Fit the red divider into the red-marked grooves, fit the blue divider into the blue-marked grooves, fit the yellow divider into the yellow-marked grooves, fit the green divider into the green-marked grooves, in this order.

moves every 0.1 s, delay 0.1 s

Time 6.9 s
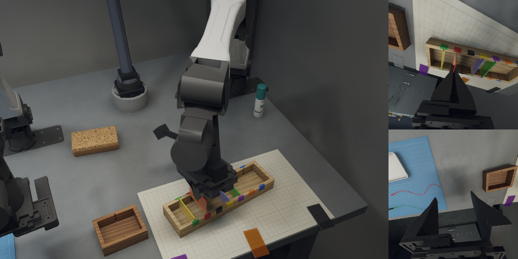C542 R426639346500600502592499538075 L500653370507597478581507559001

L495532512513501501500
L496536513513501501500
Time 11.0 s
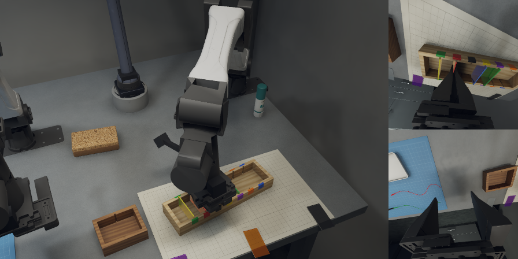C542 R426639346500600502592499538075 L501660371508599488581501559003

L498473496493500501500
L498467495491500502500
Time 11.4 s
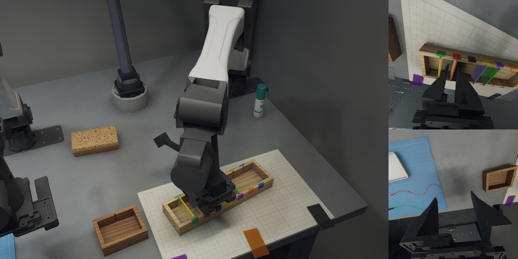C542 R426639346500600502592499538075 L500659371507599486581502559020

L515471505491501503500
L527481514493502502500
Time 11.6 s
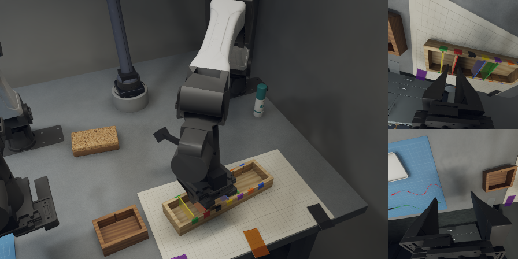C542 R426639346500600502592499538075 L501654370507598482581505559020

L537490519494502502500
L536495516495502501500
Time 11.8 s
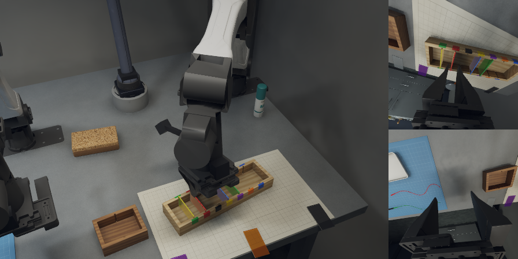C542 R426639346500600502592499538075 L502651372506598480581507559020

L527497510
L514506503497503501500
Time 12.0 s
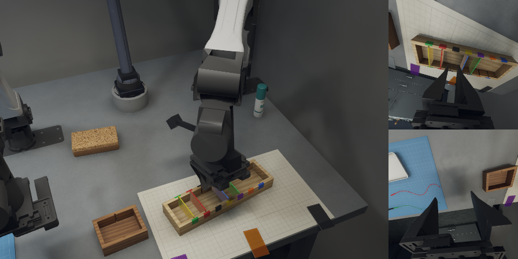C542 R426639346500600502592499538075 L509652377506598481580507559020

L504515500500503501500
L501516499502502500500
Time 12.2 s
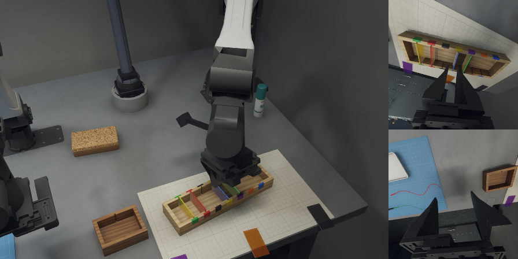C542 R426639346500600502592499538075 L512652378507598480580507559020

L500513500
hold
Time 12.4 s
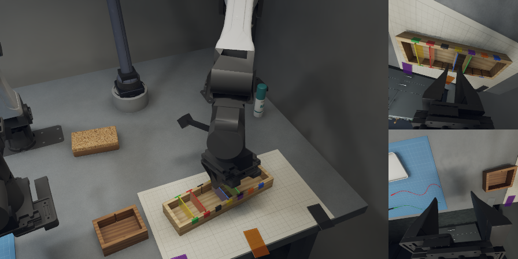C542 R426639346500600502592499538075 L512653378506598479581507558020

hold
hold
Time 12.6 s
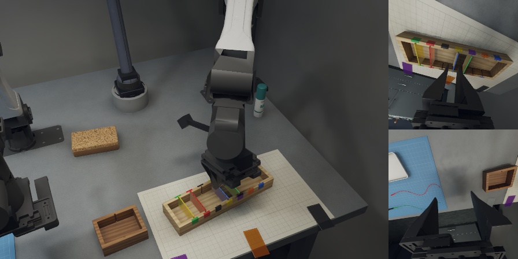C542 R426639346500600502592499538075 L512653378506598480581507558020

hold
L500514501504500501500
L501517502505499501500
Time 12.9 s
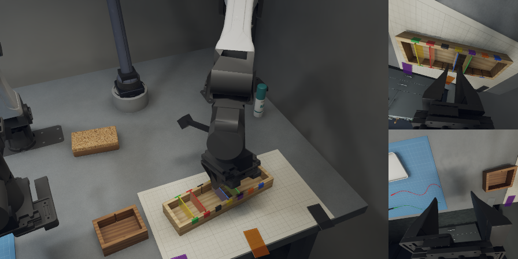C542 R426639346500600502592499538075 L512653378507598480581507558020

L502522503507499501500
L502525503507499501500
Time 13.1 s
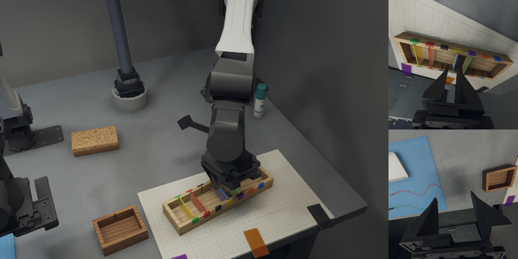C542 R426639346500600502592499538075 L512655378507598481581506559020

L502523503507499500500
L502519502
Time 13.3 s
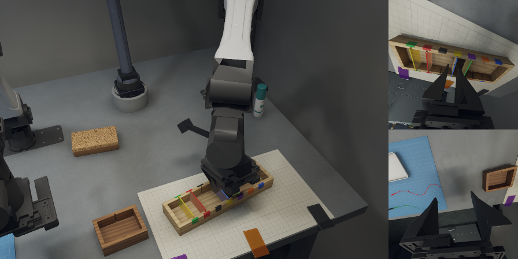C542 R426639346500600502592499538075 L512657378507598484581504559020

hold
hold
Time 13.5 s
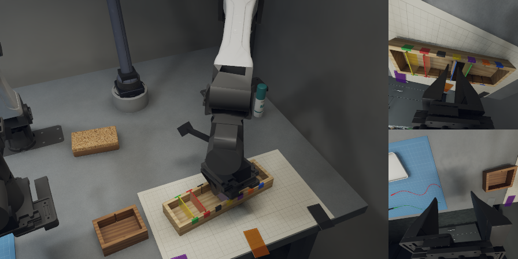C542 R426639346500600502592499538075 L512660379507599486581503559020

L501507500
hold
L501507500502499500480
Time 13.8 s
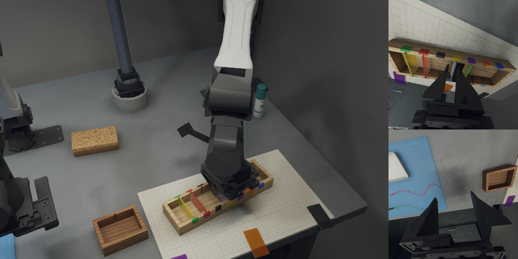C542 R426639346500600502592499538075 L512660379507599486581502559020

hold
hold
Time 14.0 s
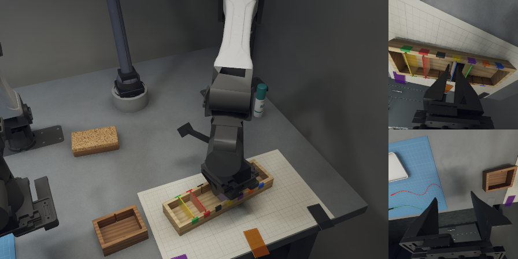C542 R426639346500600502592499538075 L512660379507599486581502559007

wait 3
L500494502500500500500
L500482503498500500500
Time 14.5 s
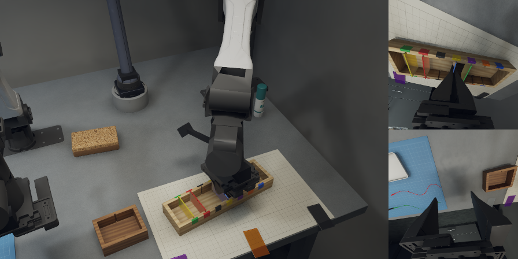C542 R426639346500600502592499538075 L512660379507599486581502559001

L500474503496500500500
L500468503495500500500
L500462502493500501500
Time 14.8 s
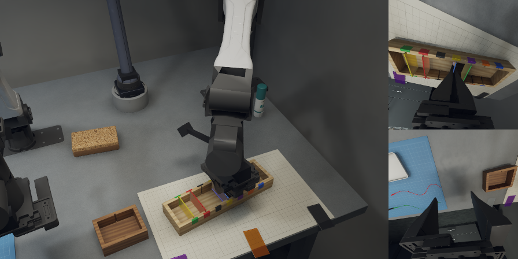C542 R426639346500600502592499538075 L512659379507599486581502559001

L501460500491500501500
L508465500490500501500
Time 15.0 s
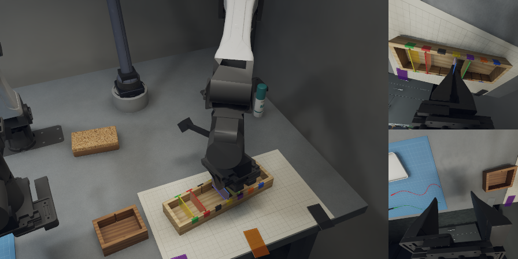C542 R426639346500600502592499538075 L512655379507598483581504558002

L517473502489501500500
L529482512491501500500
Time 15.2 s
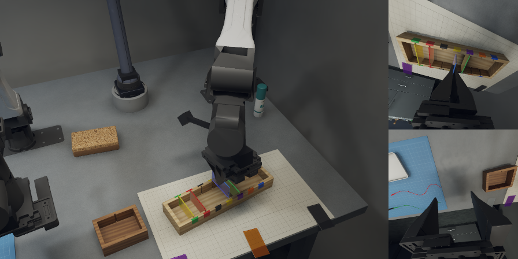C542 R426639346500600502592499538075 L512651379506598479581507558002

L541491522492501499500
L547494525493501499500
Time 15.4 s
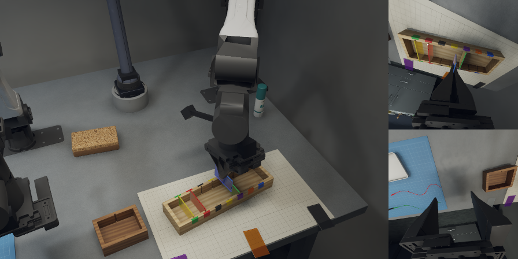C542 R426639346500600502592499538075 L515649381507597476581509558001

L545495523493502499500
L534495516
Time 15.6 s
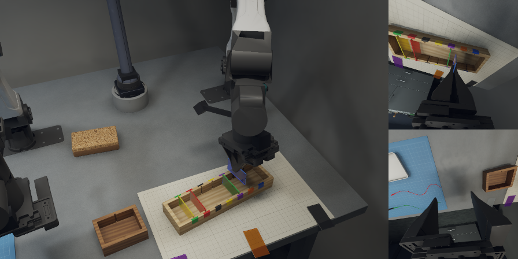C542 R426639346500600502592499538075 L523649386508597476580508560001

L522498509495505500500
L512509505499504500500
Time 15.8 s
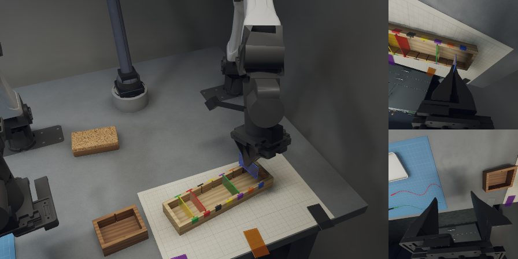C542 R426639346500600502592499538075 L529649389509596474580508560001

L506520504503503501500
L503520503504502501500
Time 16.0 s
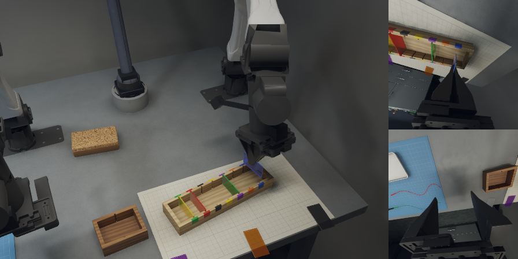C542 R426639346500600502592499538075 L530650390509596474581508558001

L502517502504501500500
L502514501504500500500
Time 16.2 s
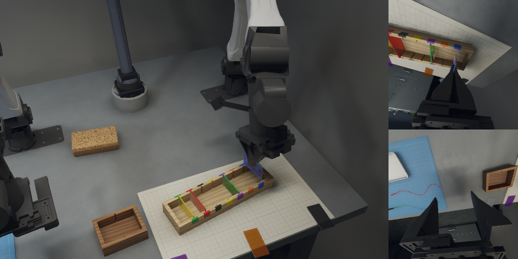C542 R426639346500600502592499538075 L530651390509596475581508558001

hold
L501508501
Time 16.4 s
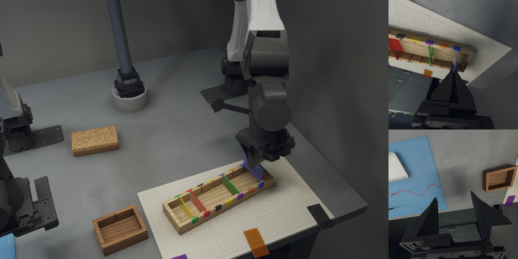C542 R426639346500600502592499538075 L530652390509597476581507558001

hold
L501506501
L500504501501500501500
L499503501500500502500
L498505501501500502500
L498508502502500502500
L498511504504500501500
L498514506506500501500
L499516509508500501500
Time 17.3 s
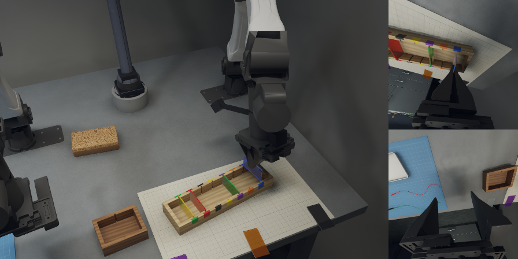C542 R426639346500600502592499538075 L530652390508597476581507558001

L501517510509500500500
L501515508508499501500
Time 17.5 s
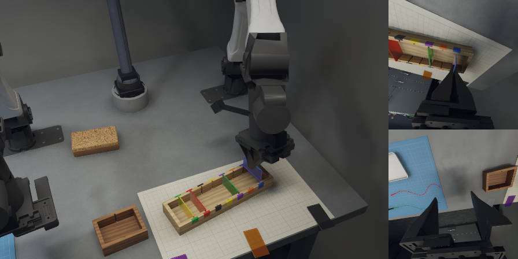C542 R426639346500600502592499538075 L530654390508597477581506558001

L502512504507499502500
L501513501507499503500
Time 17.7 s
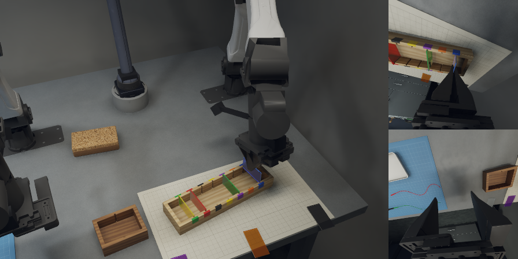C542 R426639346500600502592499538075 L530655391508598480581505558001

L501516499508499503500
L501518500508499503500
